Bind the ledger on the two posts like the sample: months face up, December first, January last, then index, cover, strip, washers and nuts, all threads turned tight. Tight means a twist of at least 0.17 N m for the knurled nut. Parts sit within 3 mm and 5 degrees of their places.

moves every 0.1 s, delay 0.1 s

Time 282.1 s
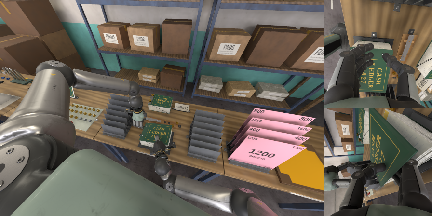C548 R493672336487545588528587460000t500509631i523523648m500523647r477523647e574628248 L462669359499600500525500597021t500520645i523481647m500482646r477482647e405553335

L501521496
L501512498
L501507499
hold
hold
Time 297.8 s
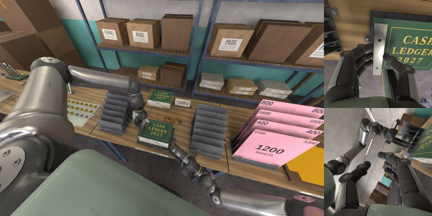C548 R514641304423459550489584553033t500473646i523509646m500523647r477523647e609612242 L466659353501600497597498475021t500521645i523482647m500482646r477482646e404550334

L501503498503501501500
L501503498503501500500
L501502498
L500500498501500500500
hold
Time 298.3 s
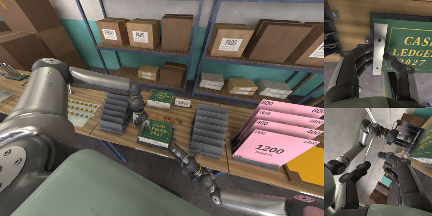C548 R514641304423459550489584553033t500473646i523509646m500523647r477523647e609612242 L466661353501600501596500474021t500521645i523482647m500482646r477482646e404550334

L500499499
hold
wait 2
L501499499500500501500
L501498499500499501500
hold
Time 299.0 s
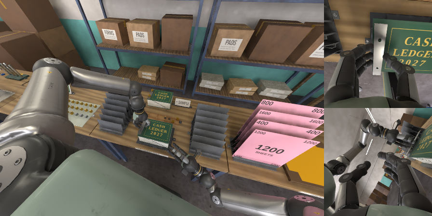C548 R514641304423459550489584553033t500473646i523509646m500523647r477523647e609612242 L466661353500600501596501474021t500521645i523482647m500482646r477482646e405550335

hold
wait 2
L500499499500500501500
hold
L501500499501499501500
L501501499
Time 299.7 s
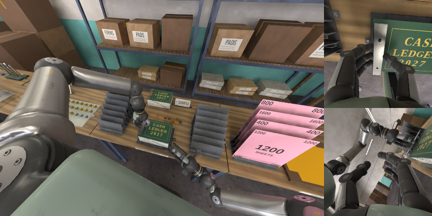C548 R514641304423459550489584553033t500473646i523509646m500523647r477523647e609612242 L466661353499600501597502475021t500521645i523482647m500482646r477482646e406550335

L500503499
L500504499
L500503499
L500502499
hold
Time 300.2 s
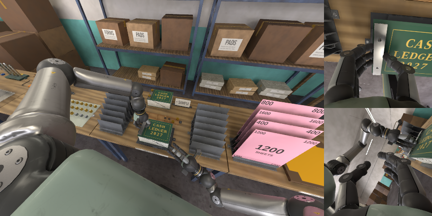C548 R514641304423459550489584553033t500473646i523509646m500523647r477523647e609612242 L466663353498600502597502475021t500521645i523482647m500482646r477482646e407551336

hold
Lt500497500m500501501r500502500
Lt500499500i500501500m500501500r500501500
Lt500501500i500499500m500500499r500499500
L500499499m500499500
Lt500502500i500499500m500499500
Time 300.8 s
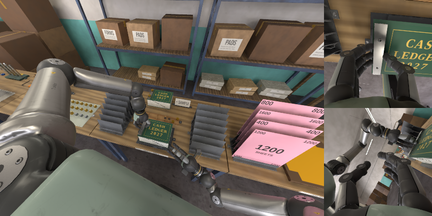C548 R514641304423459550489584553033t500473646i523509646m500523647r477523647e609612242 L466663353498600502597502475022t500521645i523481647m500481646r477481647e406551336

Li500499500m500498500r500499500
Lt500504500i500496500m500497500r500496500
Lt500507500i500493500m500494500r500493500
Lt500508500
Lt500505500
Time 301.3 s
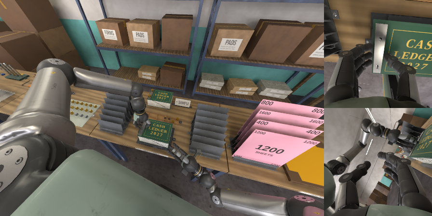C548 R514641304423459550489584553033t500473646i523509646m500523647r477523647e609612242 L466663353498600502597502475028t500524645i523478647m500478646r477478647e407551336

Lt500502500
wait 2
L501498498
L501496498
L500493499t500499500
L500490499
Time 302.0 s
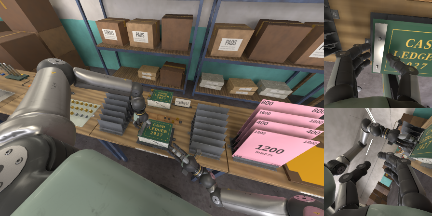C548 R514641304423459550489584553033t500473646i523509646m500523647r477523647e609612242 L466662353498600502597502475036t500528645i523474647m500474646r477474647e407551336

L500484499
L500481498
L500487498
hold
hold
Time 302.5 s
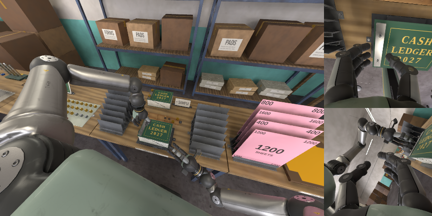C548 R514641304423459550489584553033t500473646i523509646m500523647r477523647e609612242 L466655353498600502597502475036t500528645i523474647m500474646r477474647e405548334

L501499499
hold
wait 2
L501499499
hold
hold
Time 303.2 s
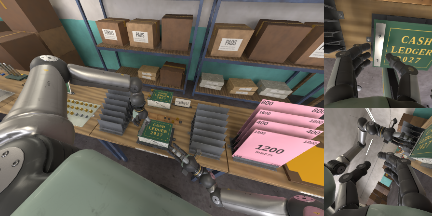C548 R514641304423459550489584553033t500473646i523509646m500523647r477523647e609612242 L466655353498600502597502475036t500528645i523474647m500474646r477474647e405548335

hold
Lt500502501i500496501m500497501r500496501
Lt500514504i500484502m500486503r500483503
Lt500531505i500457501m500469504r500450498
Lt500539501i500433485m500460500r500436488
Lt500535498i500447485m500464497r500447484
Lt500523496i500469486
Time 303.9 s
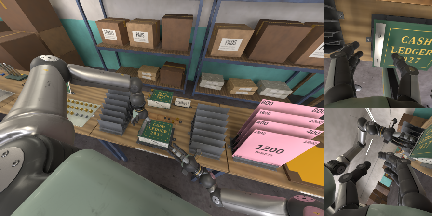C548 R514641304423459550489584553033t500473646i523509646m500523647r477523647e609612242 L466655353498600502597502475085t500550650i523436649m500448651r477433648e405548335

Lt500514496i500486491r500487491
Lt500509497i500491494r500490493
Lt500505498i500492494
L502498500t500499499m500503500r500495496
L505498502500499500500t500493500m500507500
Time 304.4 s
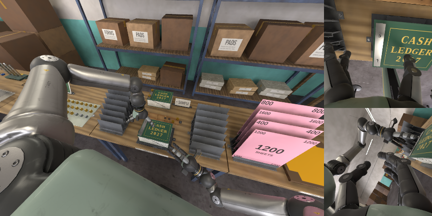C548 R514641304423459550489584553033t500473646i523509646m500523647r477523647e609612242 L466655353498600502597502475126t500575645i523399631m500426647r477399631e405548335

L510499506500497500500t500490500m500510500
L516499511500496500500t500490499m500510499
L520498514500495500500t500491499m500510499
L521498515500494500500t500492499m500510499e523498510
L522498515500494499500t500494500m500511500e526496510
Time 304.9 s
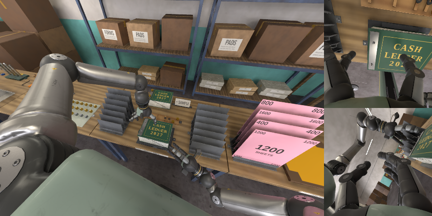C548 R514641304423459550489584553033t500473646i523509646m500523647r477523647e609612242 L473655358498600501598502481106t500563645i523397629m500440647r477398629e412548338

L522498515500495499500t500494500m500511500e525498509
L522498515500495500500t500493500m500512500e525500509
L521500514500494500500t500492500m500512500e523504507
L522497516501494499500t500492499m500512500
L521498515501495500500t500491499m500512500
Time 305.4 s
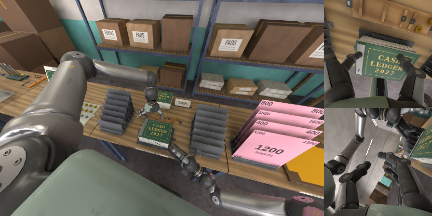C548 R514641304423459550489584553033t500473646i523509646m500523647r477523647e609612242 L485655367499600500600501492081t500554645i523397629m500456646r477398629e425547343

L522497516500494500500t500491500m500512500
L522499515500494500500t500491500m500512500
L521498515500495500500t500491500m500512500
L521498515500495499500t500491500m500506500
L521498515501494499500t500490500m500505500
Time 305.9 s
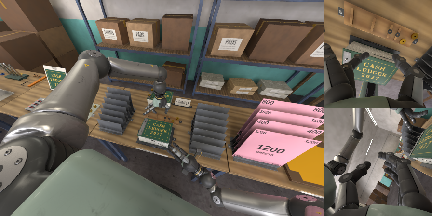C548 R514640304423459550489584553033t500473646i523509646m500523647r477523647e610611242 L496653376499600500600501502052t500543645i523397629m500473646r477398629e438548345

L522498515501494500500t500489500m500503500
L521501514500495500500t500488500m500503500
L518505511500495499500t500488500
L514512506500496499500t500497500m500506499
L510518501501497500500t500491497i500503502m500517494r500503503
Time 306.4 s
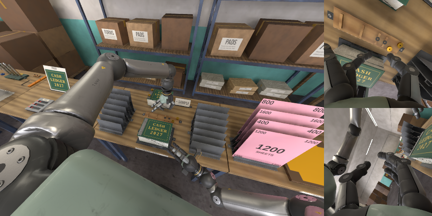C548 R513640304423459550489584553033t500473646i523509646m500523647r477523647e609611242 L508654384500600500599500512033t500529645i523397629m500479646r477398629e452551345

L507522498501497500500t500498500i500501500m500499500r500500499
L506524496500497500500t500498500m500499501
L506525496500498500500t500499501i500498498m500491503r500499499
L507524496500498500500i500498498
L505520496i500495496r500498498
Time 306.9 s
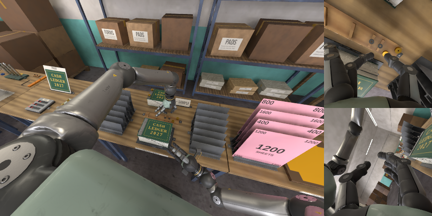C548 R513640304423459550489584553033t500473646i523509646m500523647r477523647e610611242 L512667384500600499598500518024t500524644i523402633m500482646r477401632e460559344

L503514497501499499500r500497497
L501508498r500497497
L500503498
Li500498498
hold
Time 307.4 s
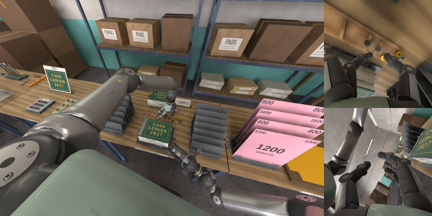C548 R513640304423459550489584553033t500473646i523509646m500523647r477523647e609611242 L514674383500600500598500520026t500523645i523399630m500480646r477401632e462564343

hold
L499499499i500498498
Li500497497
L498499499
L498499499
hold
L499499499
hold
L499501499
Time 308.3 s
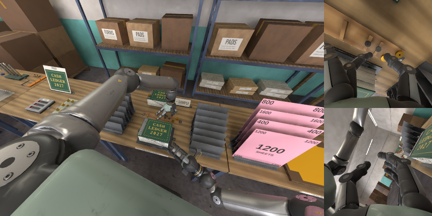C548 R513640304423459550489584553033t500473646i523509646m500523647r477523647e609611242 L514674383500600500598500519026t500523645i523399631m500480646r477400632e462564343

L499506499
L499513499
L499517499
L500519498
L500514499
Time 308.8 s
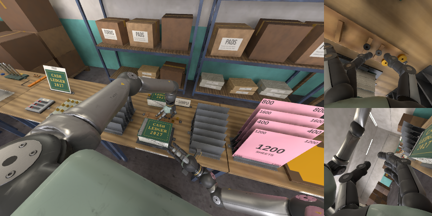C548 R513640304423459550489584553033t500473646i523509646m500523647r477523647e609611242 L514680383500600500598500519026t500523645i523399631m500480646r477400632e464568342

L499508499
hold
hold
hold
Lt500499500i500498498m500501500r500497497
Lt500496500m500504500
